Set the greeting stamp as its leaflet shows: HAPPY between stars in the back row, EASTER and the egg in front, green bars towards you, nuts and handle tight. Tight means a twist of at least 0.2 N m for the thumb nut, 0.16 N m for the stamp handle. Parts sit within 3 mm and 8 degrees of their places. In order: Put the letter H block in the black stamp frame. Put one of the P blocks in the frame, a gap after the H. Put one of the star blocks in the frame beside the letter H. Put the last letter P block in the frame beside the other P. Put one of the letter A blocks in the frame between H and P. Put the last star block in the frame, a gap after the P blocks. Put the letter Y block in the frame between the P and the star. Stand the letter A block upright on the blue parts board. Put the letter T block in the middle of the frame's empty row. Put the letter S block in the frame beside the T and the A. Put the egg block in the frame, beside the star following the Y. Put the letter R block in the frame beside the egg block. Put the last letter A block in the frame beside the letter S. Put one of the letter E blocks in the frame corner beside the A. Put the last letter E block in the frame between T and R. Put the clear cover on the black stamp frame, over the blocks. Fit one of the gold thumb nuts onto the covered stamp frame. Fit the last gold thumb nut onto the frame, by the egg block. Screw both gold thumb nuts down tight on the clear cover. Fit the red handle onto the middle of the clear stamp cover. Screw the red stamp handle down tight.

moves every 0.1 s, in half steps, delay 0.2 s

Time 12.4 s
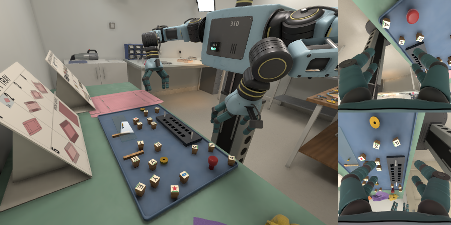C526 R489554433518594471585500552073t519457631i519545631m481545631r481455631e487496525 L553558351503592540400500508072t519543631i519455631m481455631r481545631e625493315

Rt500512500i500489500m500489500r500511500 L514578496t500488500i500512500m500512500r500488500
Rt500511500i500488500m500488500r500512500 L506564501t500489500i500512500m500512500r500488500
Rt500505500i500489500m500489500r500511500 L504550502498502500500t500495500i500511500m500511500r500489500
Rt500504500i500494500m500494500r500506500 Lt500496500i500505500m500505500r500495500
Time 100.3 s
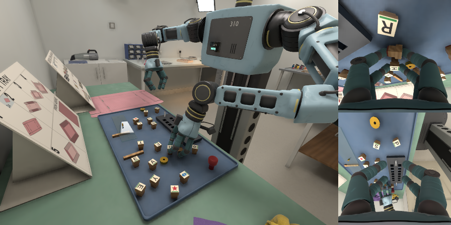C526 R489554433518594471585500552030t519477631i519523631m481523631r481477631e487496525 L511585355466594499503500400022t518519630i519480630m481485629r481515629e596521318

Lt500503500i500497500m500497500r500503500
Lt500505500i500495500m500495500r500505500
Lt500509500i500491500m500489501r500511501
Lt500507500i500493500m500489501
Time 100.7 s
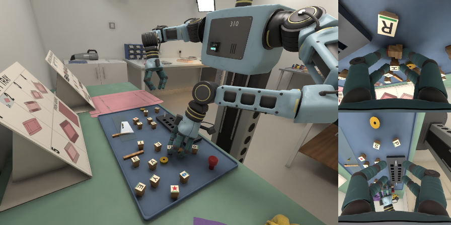C526 R489554433518594471585500552030t519477631i519523631m481523631r481477631e487496525 L511585355466594499503500400027t518521631i519478630m481483630r481518630e596521318

Li500496500m500492501
hold
hold
Lr500501500
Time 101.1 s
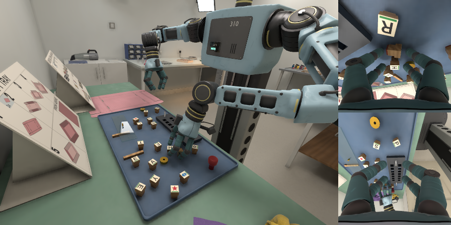C526 R489554433518594471585500552030t519477631i519523631m481523631r481477631e487496525 L511585355466594499503500400042t518529631i519471631m481472631r481528631e596521318

hold
hold
hold
Lm500499500
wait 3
L502486500e497488494
L502472500
L502452500
L502438502
L500432502
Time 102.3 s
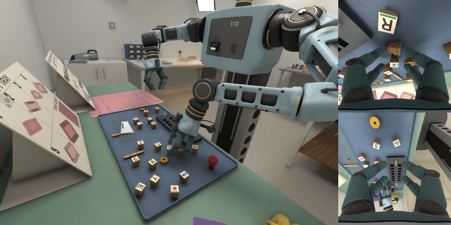C526 R489554433518594471585500552030t519477631i519523631m481523631r481477631e487496525 L511582355466594499503500400042t518529631i519471631m481471631r481528631e596520317

L502438502
L502458502
L502484502
L502510502
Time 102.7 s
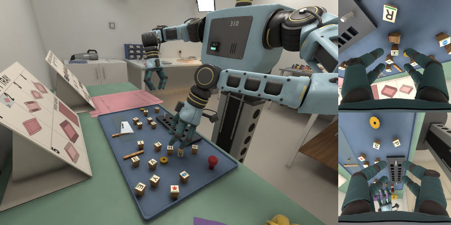C526 R489554433518594471585500552030t519477631i519523631m481523631r481477631e487496525 L511573355466594499503500400042t518529631i519471631m481471631r481528631e595517316

L500526502
L502532502
L502530502
L502520502
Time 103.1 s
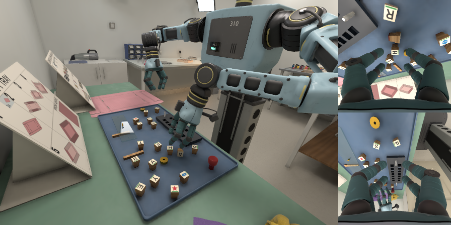C526 R489554433518594471585500552030t519477631i519523631m481523631r481477631e487496525 L511574355466594499503500400042t518529631i519471631m481471631r481528631e595517316

hold
L502504500
hold
hold
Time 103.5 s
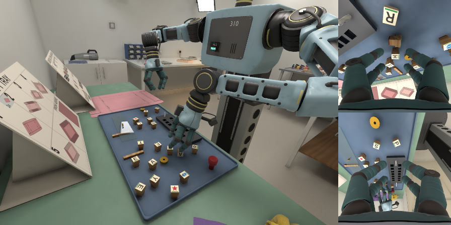C526 R489554433518594471585500552030t519477631i519523631m481523631r481477631e487496525 L511577355466594499503500400042t518529631i519471631m481471631r481528631e595518317

L502508500
L502516500
L502524500500502500500
L502530500
L502530500
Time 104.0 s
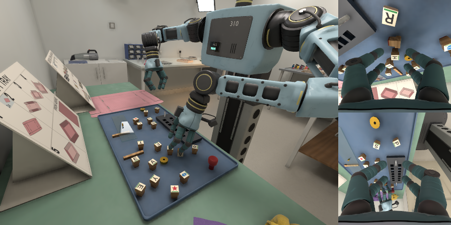C526 R489554433518594471585500552030t519477631i519523631m481523631r481477631e487496525 L511578355466594499503500400042t518529631i519471631m481471631r481528631e595518317

L502528500
L502522500
L502516502
L502510502
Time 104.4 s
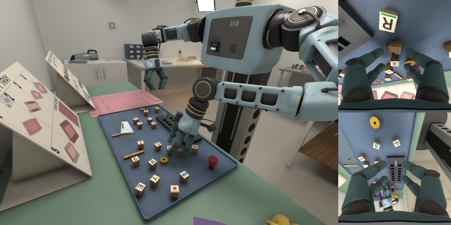C526 R489554433518594471585500552030t519477631i519523631m481523631r481477631e487496525 L511583355466594499502500400042t518529631i519471631m481471631r481528631e596520317

hold
hold
hold
hold
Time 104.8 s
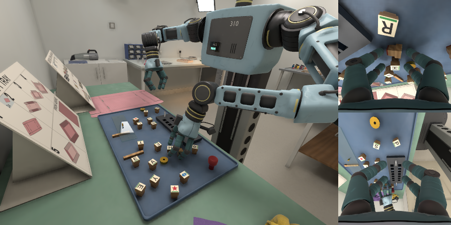C526 R489554433518594471585500552030t519477631i519523631m481523631r481477631e487496525 L511585355466594499502500400042t518529631i519471631m481471631r481528631e596521318

Lt500489500i500511500m500511500r500489500
L502500500
Lt500492500i500508500m500508500r500493500
Lt500494498i500511497m500511497r500489497
Lt500485494i500525490m500523490r500476490
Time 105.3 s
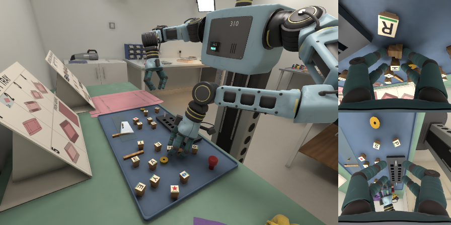C526 R489554433518594471585500552030t519477631i519523631m481523631r481477631e487496525 L511585355466594499502500400026t518521631i519479631m481479631r481520631e596521318

Lt500476488i500537479m500535480r500465479
Lt500475488i500537478
Lt500477489i500536479r500469481
Lm500531482r500470482
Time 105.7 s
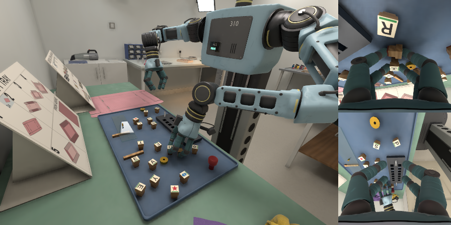C526 R489554433518594471585500552030t519477631i519523631m481523631r481477631e487496525 L511585355466594499502500400021t518519630i519481630m481485629r481515629e596521318

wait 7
L502492502
L502478502
L502458500
L502436500e498474486
L495422509e486474487
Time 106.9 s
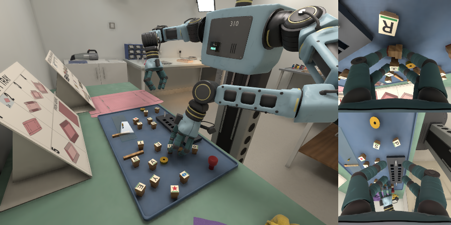C526 R489554433518594471585500552030t519477631i519523631m481523631r481477631e487496525 L511584355466594499502500400021t518518630i519481630m481485629r481515629e596521318

L487416524e469482494
L472426550e442498505
L454446576500500500500e414514522
L441470595e394528538
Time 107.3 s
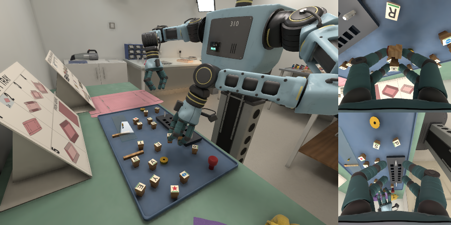C526 R489554433518594471585500552030t519477631i519523631m481523631r481477631e487496525 L510572357466594499502500400021t518518630i519481630m481485629r481515629e594517316

L434494606e387534553
L439516600
L451536580
L468550554
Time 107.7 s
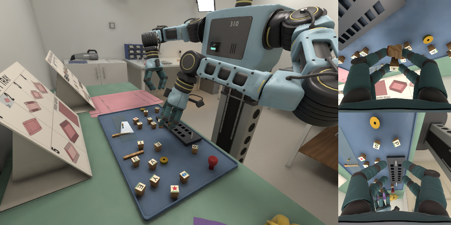C526 R488554433518594471585500552030t519477631i519523631m481523631r481477631e487496525 L501568371466594499502500400021t518518629i519481630m481485629r481515629e579520321

L485560530
L495560513
L502552504
L502536500
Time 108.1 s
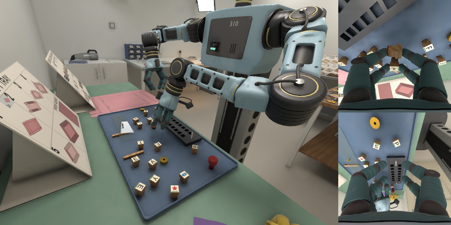C526 R488554433518594471585500552030t519477631i519523631m481523631r481477631e487496525 L495575380466594499502499400021t518518629i519481630m481485629r481515629e570525328

L504520500
hold
hold
L502500500
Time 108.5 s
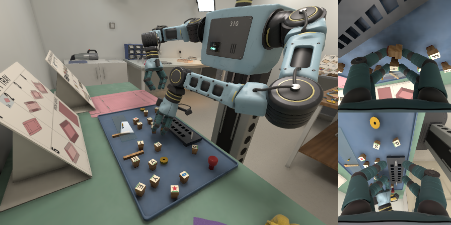C526 R488554433518594471585500552030t519477631i519523631m481523631r481477631e487496525 L495581380466594499502500400021t518518629i519481630m481485629r481515629e571528330

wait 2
L502504500
L502510500
L502514500
L502516500
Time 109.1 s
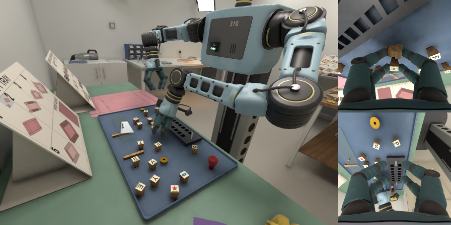C526 R488554433518594471585500552030t519477631i519523631m481523631r481477631e487496525 L495582380466594499502500400021t518518629i519481630m481485629r481515629e571528330

L502514500t500478490i500536478m500530482r500470483
L502510500
L502506500
hold
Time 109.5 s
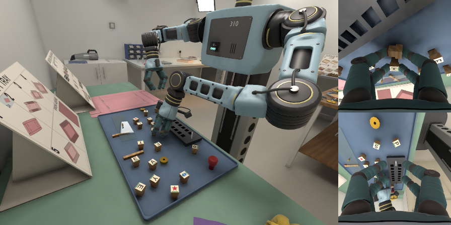C526 R488554433518594471585500552030t519477631i519523631m481523631r481477631e487496525 L495584380466594499502500400021t518519630i519481630m481485629r481515629e571529330

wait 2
Lt500483493i500529485m500524488r500477488
Lt500494498i500511496m500509497r500492497
Lt500501500i500499500m500499500r500501500
Lt500503500i500497500m500497500r500503500
Lt500505500i500495500m500495500r500504500
Lt500509501i500492501m500489501r500511501
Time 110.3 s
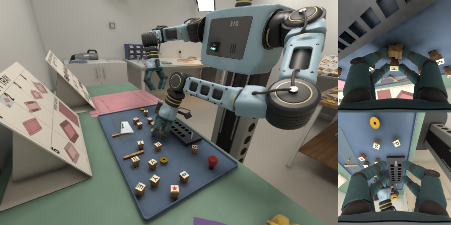C526 R488554433518594471585500552030t519477631i519523631m481523631r481477631e487496525 L495585380466594499502500400025t518520630i519479630m481483630r481517630e571529330

Lm500489501r500511501
Lt500504501m500492501
Li500498500
hold
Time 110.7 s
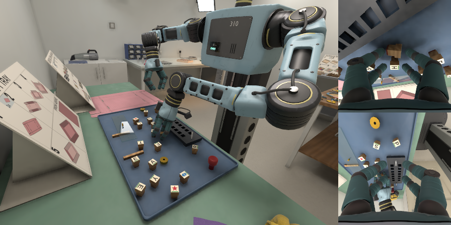C526 R488554433518594471585500552030t519477631i519523631m481523631r481477631e487496525 L495585380466594499502500400040t518529631i519472631m481474630r481526630e571529330

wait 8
L502486500
L502472500
L502452500
L502436500e488476487
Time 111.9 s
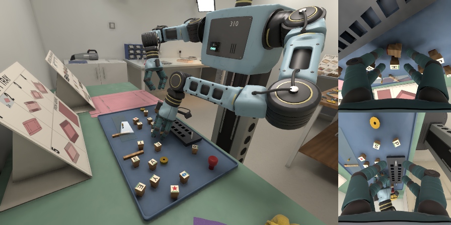C526 R488554433518594471585500552030t519477631i519523631m481523631r481477631e487496525 L495584380466594499502500400041t518529631i519471631m481472631r481528631e571529330

L502432500500498500500
L502438500
L502460500
L502484502500498500500
